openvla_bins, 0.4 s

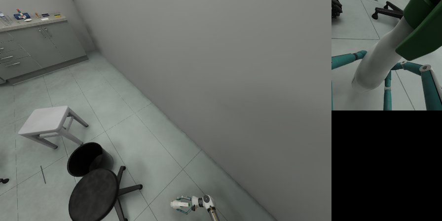R 105 822 1002, -86 29 42, 3 -80 61, 37, tips 0 -53 198, 2 9 195, -9 8 197. Base. Head -10 52. Camera 1454, 0 -61 -79

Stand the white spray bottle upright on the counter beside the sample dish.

139 74 88 128 153 161 32 128 128 128 128 128 128 128 128 128 128 128 128 128 128
